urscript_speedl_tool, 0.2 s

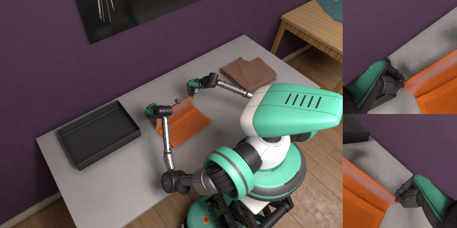R 114 1158 1012, -7 100 1, -70 -6 72, 0, tips 15 41 125, 22 52 126, 3 50 125, -13 47 121, -28 49 109. L -91 1157 847, -1 100 7, 61 6 -79, 0, tips 14 -41 125, 23 -54 127, 4 -49 127, -12 -47 121, -27 -49 109. Base. Camera 1279, 0 80 60, 100 0 0

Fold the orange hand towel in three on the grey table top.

speedl(in_tool([0.007, -0.107, -0.014, -0.20, -0.02, 0.00]), a=5) # right
rq_move(255) # right
set_thumb([0.000, 0.000, 0.000]) # right
set_index([0.000, 0.000, 0.000]) # right
set_middle([0.000, 0.000, 0.000]) # right
set_ring([0.000, 0.000, 0.000]) # right
set_little([0.000, 0.000, 0.000]) # right
speedl(in_tool([0.006, 0.105, -0.016, 0.21, -0.01, 0.00]), a=5) # left
rq_move(255) # left
set_thumb([0.000, 0.000, 0.000]) # left
set_index([0.000, 0.000, 0.000]) # left
set_middle([0.000, 0.000, 0.000]) # left
set_ring([0.000, 0.000, 0.000]) # left
set_little([0.000, 0.000, 0.000]) # left
set_base([0.000, 0.000, 0.00])
